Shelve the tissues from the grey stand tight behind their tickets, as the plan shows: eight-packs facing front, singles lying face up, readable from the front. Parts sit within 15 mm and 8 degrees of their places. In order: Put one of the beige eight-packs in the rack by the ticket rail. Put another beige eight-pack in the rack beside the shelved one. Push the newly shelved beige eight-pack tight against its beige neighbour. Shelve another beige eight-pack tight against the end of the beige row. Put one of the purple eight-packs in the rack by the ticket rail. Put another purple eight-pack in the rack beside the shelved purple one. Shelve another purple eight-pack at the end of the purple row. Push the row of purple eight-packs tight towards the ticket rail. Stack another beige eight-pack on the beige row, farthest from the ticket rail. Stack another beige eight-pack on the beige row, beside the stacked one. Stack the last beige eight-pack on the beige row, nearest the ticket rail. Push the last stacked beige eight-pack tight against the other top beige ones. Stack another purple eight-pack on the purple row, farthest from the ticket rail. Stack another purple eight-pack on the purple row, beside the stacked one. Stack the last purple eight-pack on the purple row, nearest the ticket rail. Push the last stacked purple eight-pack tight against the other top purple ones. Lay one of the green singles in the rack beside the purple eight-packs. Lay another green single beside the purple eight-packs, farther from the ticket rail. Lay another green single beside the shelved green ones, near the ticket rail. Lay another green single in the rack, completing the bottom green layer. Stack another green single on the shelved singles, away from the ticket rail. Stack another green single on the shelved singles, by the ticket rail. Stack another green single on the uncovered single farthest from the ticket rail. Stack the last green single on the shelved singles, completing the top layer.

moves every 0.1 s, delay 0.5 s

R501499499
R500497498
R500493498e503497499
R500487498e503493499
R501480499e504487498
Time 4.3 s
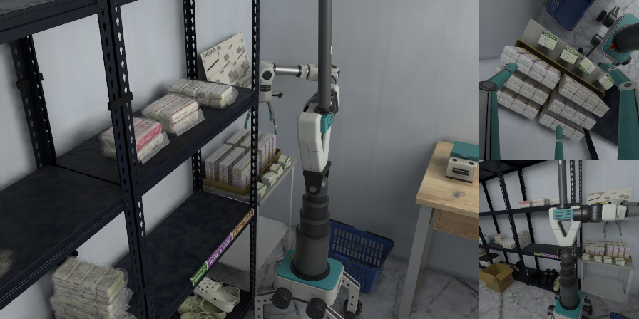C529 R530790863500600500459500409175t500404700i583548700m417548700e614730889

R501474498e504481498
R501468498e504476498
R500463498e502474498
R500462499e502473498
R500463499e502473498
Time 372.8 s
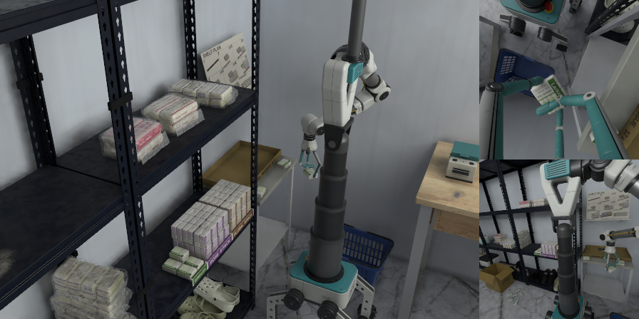C529 R586843831500600500423500564068t500458699i469482657m462523700e666732843

B501565500
B501568499
B500571499
B500571500
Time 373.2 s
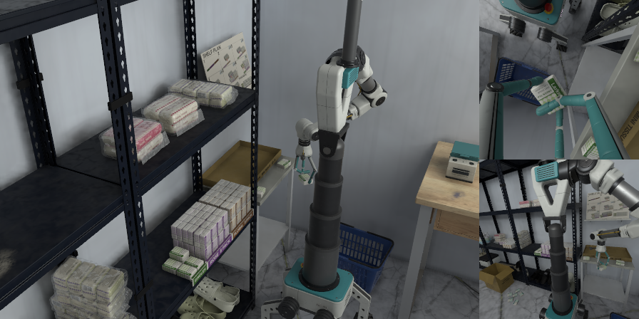C529 R577843815500600500423500564068t500458699i469482657m462523700e657733827

B501571500
B501569500
B500566499
B500561499
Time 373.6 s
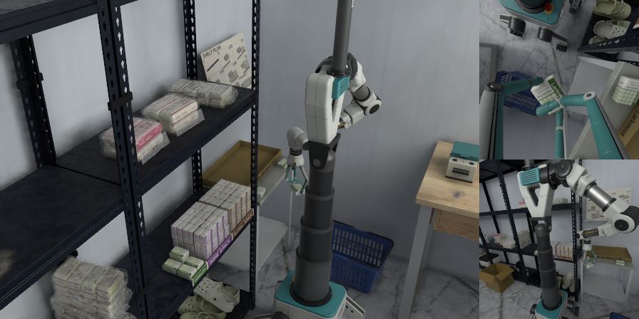C529 R563843791501600500423500564068t500458699i469482657m462523700e644732803

B501555500
B501549500
B500542500
B500534500
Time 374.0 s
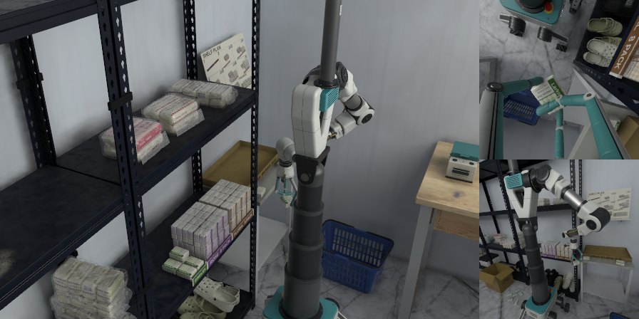C529 R549843764501600500423500564068t500458699i469482657m462523700e630732777

B500525500
B500516500
B500507500
hold
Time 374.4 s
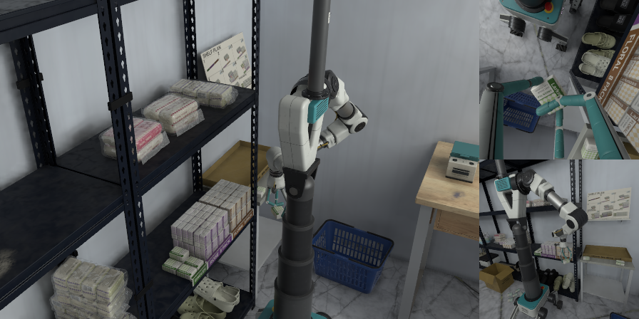C529 R537843743501600501424500565068t500458699i469482657m462523700e619732756

hold
R491499485500498500500
R480499467500495500500
R467498446500491500500
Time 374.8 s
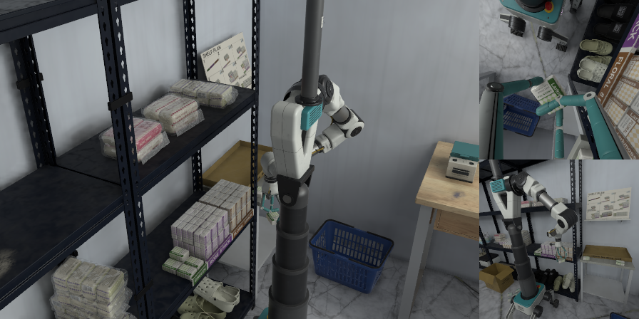C529 R532843732501600501424500565068t500458699i469482657m462523700e613731746

R459498434500488500500
R455498428500485501500
R453499426500483501500
R453499425500481501500
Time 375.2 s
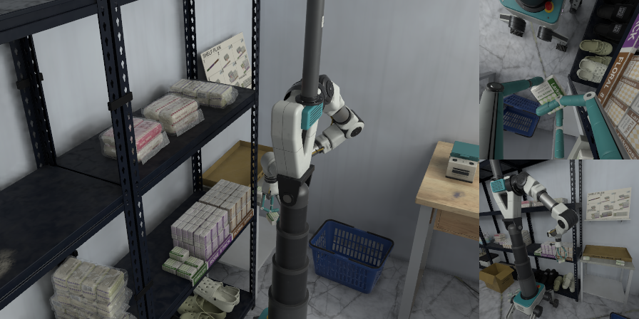C529 R532843733501600500423500564068t500458699i469482657m462523700e613732745

R452498425500480500500e449536466
R453498425500480500500e445532466
R452498425500480500500
R453499425500480500500
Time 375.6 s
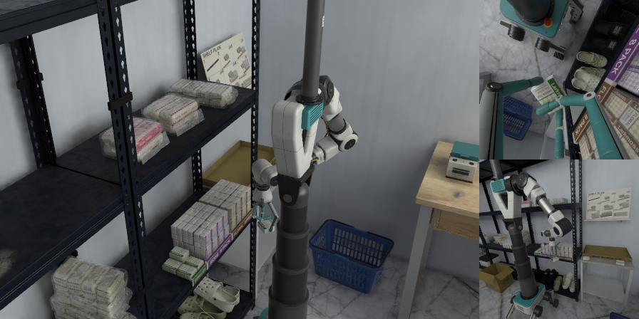C529 R521843715500600500417500555068t500458699i469482657m462523700e604744736

R453499425500480500500
R452498426500481501500
R449498429499483501500e437511459
R444498443499485501500
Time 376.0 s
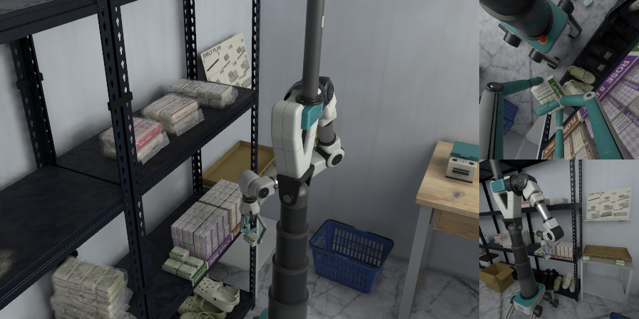C529 R506843692500600500407500537068t500458699i469482657m462523700e589757725

R438498460500487500500
R431499484500490500500
R428499504
R435500517
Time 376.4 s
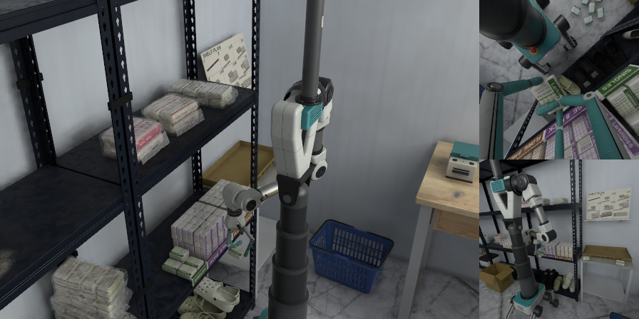C529 R493843672500600500402500519068t500458699i469482657m462523700e570764712

R447503522
R466508518
R482513514
R493512507
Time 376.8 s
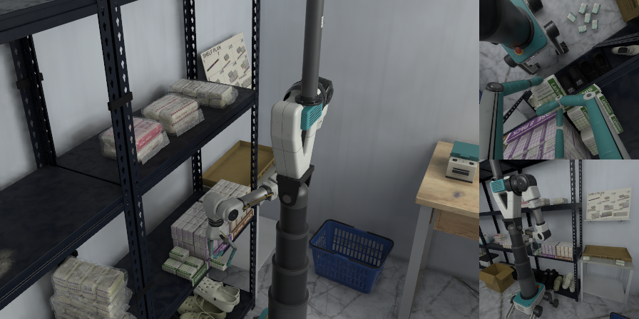C529 R475843655500600500400500503068t500458699i469482657m462523700e549765701

R498507504
hold
hold
hold
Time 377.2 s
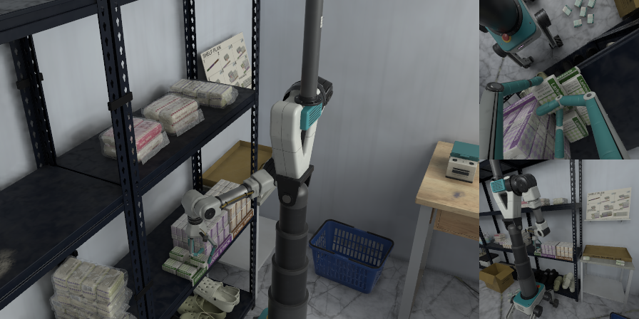C529 R454844661500600500400500499068t500458699i469482657m462523700e535762700

hold
hold
R501500499
hold
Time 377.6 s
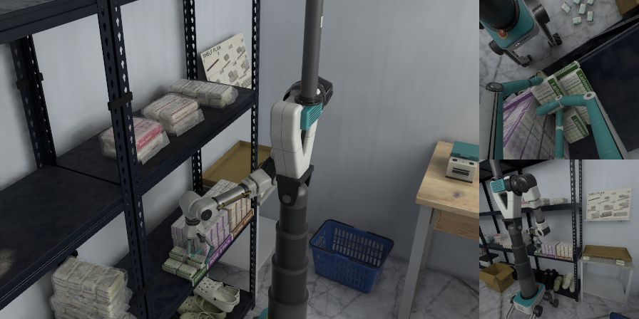C529 R452847663500600500400500499068t500458699i469482657m462523700e534761701

hold
Rt500488500m490506500
Rt500482499m485509499
Rt500478499m480512499
Rt500496500m495503500
Rt500509501m506496500
Rt500512501m509494500
Rt500507500m506496500
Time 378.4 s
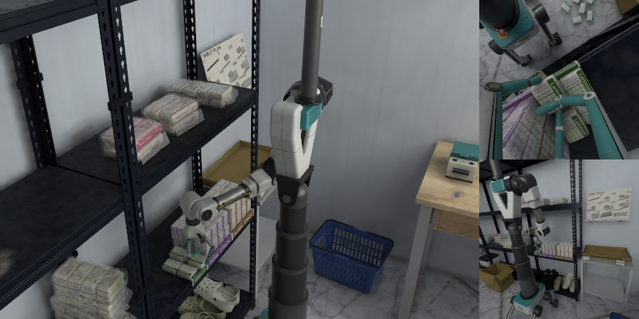C529 R452847663500600500400500499070t500456699i469482657m462523700e534761701

hold
hold
hold
R502496497504499507500
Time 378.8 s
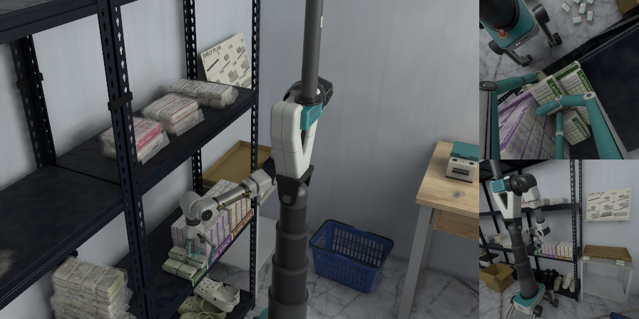C529 R452848663500600500400500499084t500446700i469482657m452529699e534761701

R503493496508498513500
R506490494510498518500e527507509
R505489493510498519500
R504492495508498515500
R501495496
R494497501
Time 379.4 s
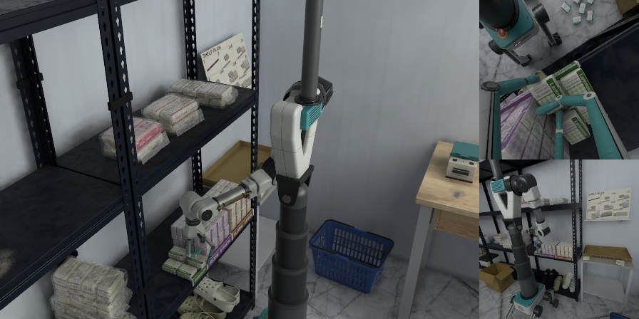C529 R452847663499600501400499499078t500451699i469482657m455526699e535761701

R487498506
R482499509
R480500510
R485499507
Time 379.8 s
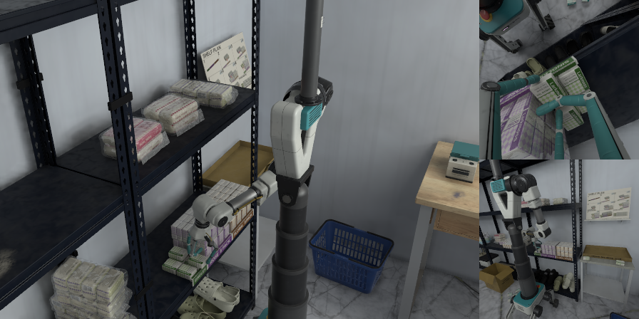C529 R452845662481598511402481496078t500451699i469482657m455526699e542763703

R492498503
R499491500
R503483498
R505478497
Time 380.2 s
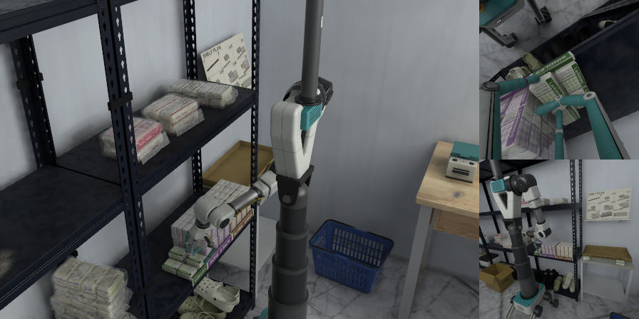C529 R450844663477597512403478495078t500450699i469482657m455526699e541763703

R506478497
R505484497
R503491498
hold
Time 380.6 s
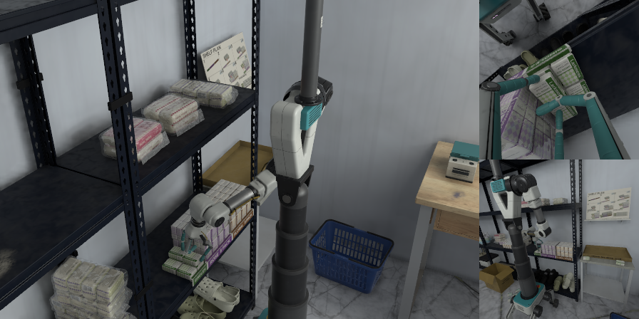C529 R446844666477597512403478495078t500451699i469482657m455526699e539762703

hold
hold
R514500492500497498500
R529502484500494497500e513502504
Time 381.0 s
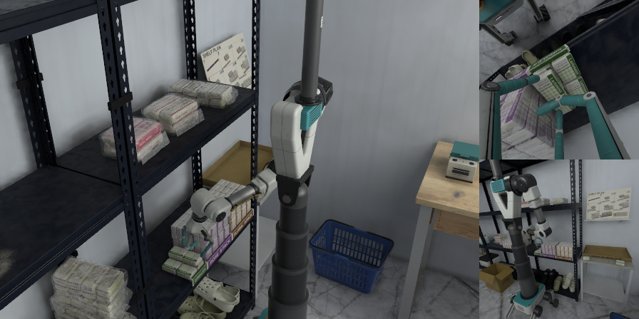C529 R447837665477597512403477495078t500451699i469482657m455526699e540763704

R549504476499489494500e522504506
R561505473499486492500e527504508
R568505482498483490500
R569504495498482489500
R566503515498480488500
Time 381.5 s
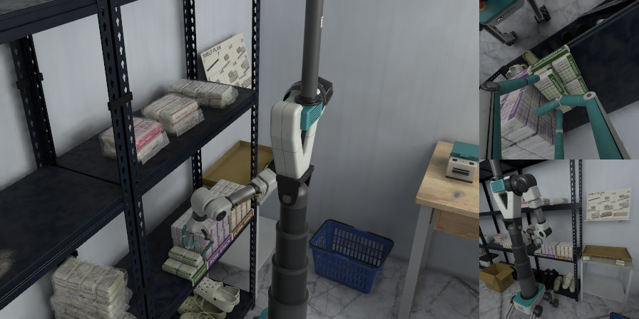C529 R447837665477597512403478495078t500451699i469482657m455526699e541763704

R561502534497478488500
R552501551497477489500e529481563
R545500562497475490500
R540500568498475493500
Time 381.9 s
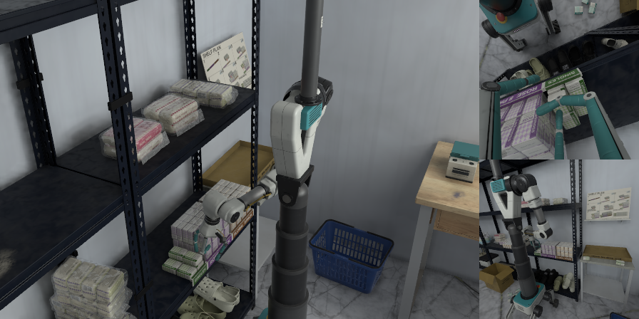C529 R465838657483598509403485482078t500451699i469482657m455526699e549764706

R539499570498474495500
R538499571499474497500
R537499569500474498500
R532499560500478499500
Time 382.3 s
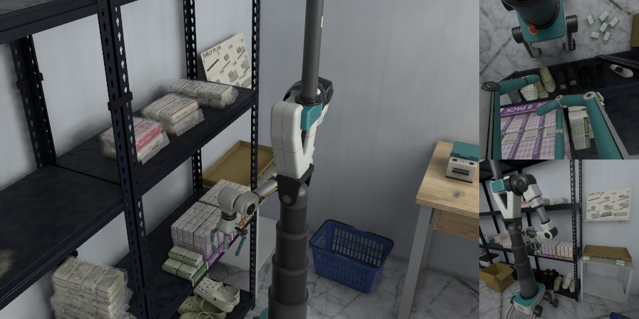C529 R483839662492600504407494463078t500451699i469482657m455526699e560762720

R525498548500482499500
R516498530
R509499515500494500500
hold
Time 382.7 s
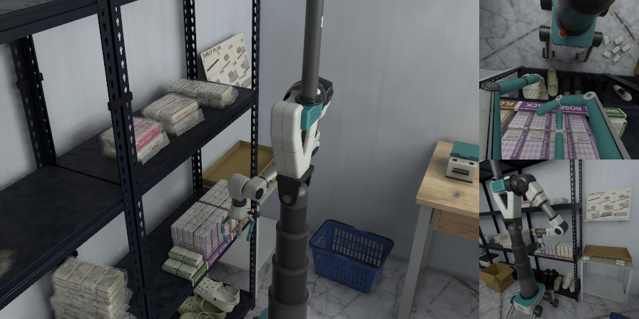C529 R498840686499600500423499437078t500451699i469482657m455526699e569751741

hold
hold
hold
R500499499 B500499500
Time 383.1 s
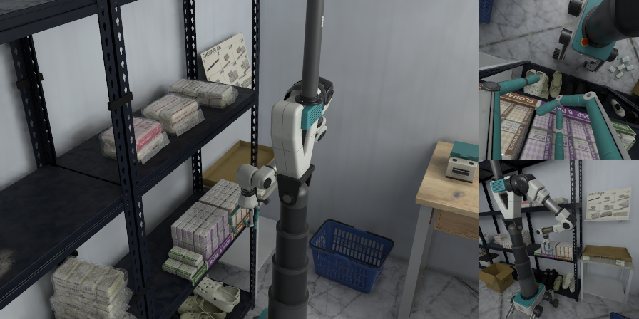C529 R507840703500600500438500422078t500451699i469482657m455526699e577740753

B500493500
B500484500
B500475500
R503500503500500500500 B500467500
B500460500
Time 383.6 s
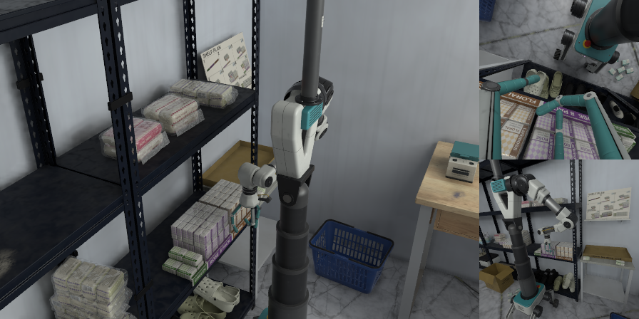C529 R508840704500600500440499420078t500451699i469482657m455526699e578739754

B500454500
B500448500
B500443501
B500439501
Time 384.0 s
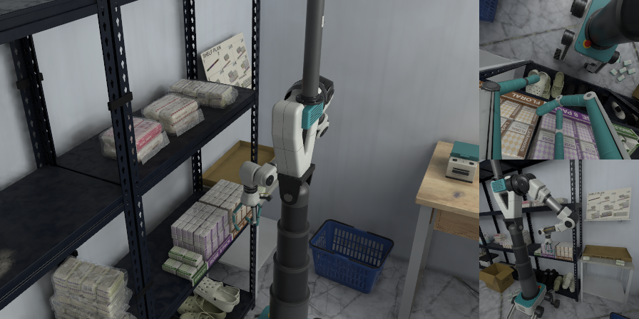C529 R509840707500600500439500420078t500451699i469482657m455526699e581739760

R500499500 B499436500
B499433500
B500432500
B500432500
